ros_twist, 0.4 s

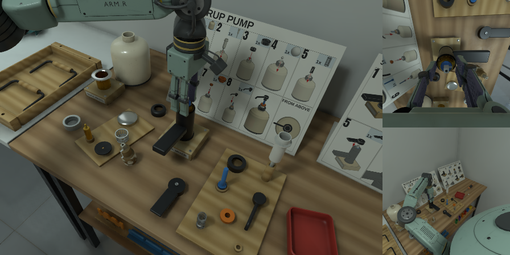R 781 -128 152, 0 0 -100, -99 -11 0, 43. Camera 384 -428 589, 56 39 -73, 62 -78 5

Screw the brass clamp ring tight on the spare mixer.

twist: {linear: {x: 0.000, y: 0.000, z: -0.001}, angular: {x: 0.00, y: 0.00, z: 0.03}}
gripper: {position: 0.003}
